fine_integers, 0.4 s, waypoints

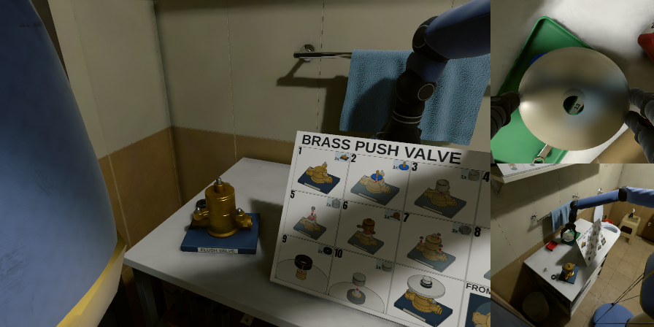R 872 -335 869, 15 8 -99, 80 57 17, 127, tips 0 -74 178, 15 75 179, -15 76 179. Camera 69 -281 1276, 84 36 -42, 37 -93 -4
87197,-33514,86921,13889,26964,2117,12714,0,-7411,17800,1517,7524,17902,-1517,7581,17929

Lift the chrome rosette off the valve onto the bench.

87949,-35577,86326,15832,25621,2056,11271,0,-6021,17945,1517,6451,18060,-1517,6612,18084
